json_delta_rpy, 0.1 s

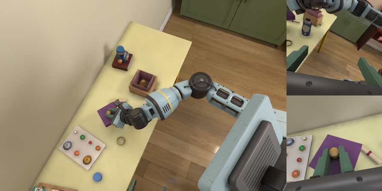R 768 -150 135, 79 -10 -61, -12 -99 2, 20. L 481 112 231, 0 -93 -35, -98 -7 19, 110. Camera 466 135 1179, 15 -37 -92, -95 -31 -3

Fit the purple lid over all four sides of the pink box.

{"right": {"position": {"x": -6.8, "y": -21.7, "z": 3.2}, "rotation": {"roll": -0.1, "pitch": 0.5, "yaw": 3.3}, "grip": 0.09}}
